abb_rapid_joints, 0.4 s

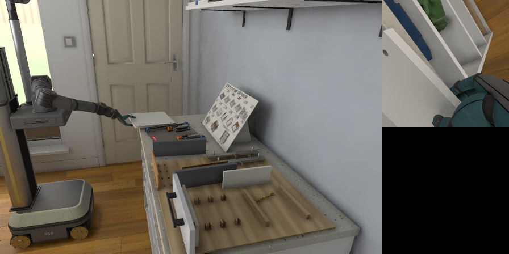R joints 79 91 66 115 12 -28 79, 582 -74 33, 98 16 12, 12 2 -99, 19, tips 13 36 102, 18 67 105, 3 67 105. Torso joints 494. Base. Camera 522 -1724 627, 23 90 -37, 97 -25 2
MoveAbsJ [79.0,91.5,65.5,115.4,12.0,-27.8,78.7], vmax, fine, tool0;
g_MoveTo 18.6;
Set_thumb [13.3,35.8,102.3];
Set_index [18.4,66.7,104.6];
Set_middle [3.5,67.2,105.4];
Set_torso [494.4];
Set_base [0.0,0.0,0.0];

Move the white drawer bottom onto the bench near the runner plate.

MoveAbsJ [70.3,78.0,61.7,112.5,31.5,-25.5,77.0], vmax, fine, tool0;
g_MoveTo 43.3;
Set_thumb [12.3,17.8,104.3];
Set_index [17.4,73.8,104.8];
Set_middle [3.5,72.2,105.4];
